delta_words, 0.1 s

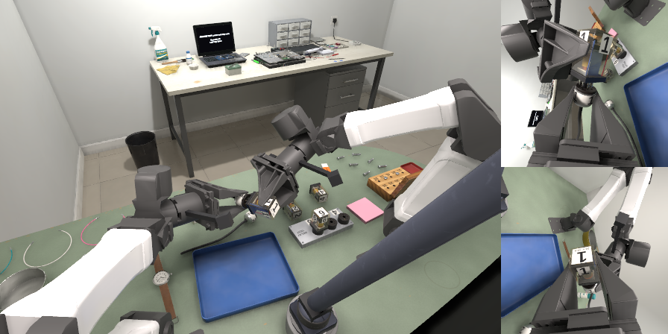R 24 397 408, -70 33 -64, -35 -93 -10, 34. L -25 412 446, 73 27 63, -1 93 -38, 31. Camera 611, -1 59 81, 100 2 0

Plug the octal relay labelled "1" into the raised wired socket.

R right 1 down 1 away 1 tipaway 1 ccw 1 tipright 1 close 10 L right 0 tipaway 0 close 10
